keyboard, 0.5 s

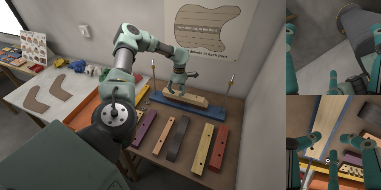R 133 653 666, 0 100 0, -56 0 -83, 40, tips 0 -35 147, 20 11 147, -22 13 147. L -573 255 76, 0 100 0, 60 0 80, 142, tips 0 82 147, 71 -41 147, -71 -41 147. Base. Camera 787, -8 70 71, 99 11 0

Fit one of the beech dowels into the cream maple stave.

R> a107 f2 s15 e13 x21 thumb 0 10 0 index -1 1 0 middle 1 0 0
